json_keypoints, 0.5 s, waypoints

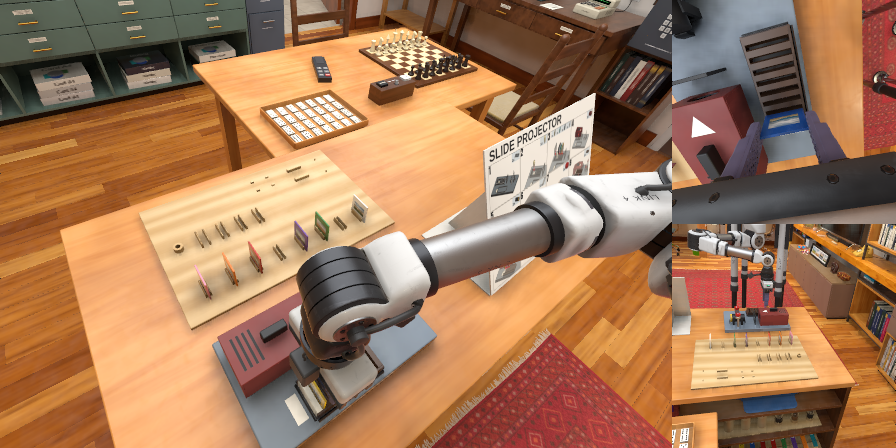R 539 141 100, 1 0 -100, -94 -34 -1, 49. Base. Camera 402 205 578, 62 -24 -75, -26 -96 9
{"arm": {"points": [538.3, 141.1, 219.8, 571.6, 152.4, 100.0, 506.6, 129.0, 99.6]}, "base": [0.0, 0.0, 0.000]}

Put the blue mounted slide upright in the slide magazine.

{"arm": {"points": [539.3, 140.7, 208.1, 569.3, 151.1, 88.0, 508.9, 129.3, 88.2]}, "base": [0.1, 0.1, 0.000]}
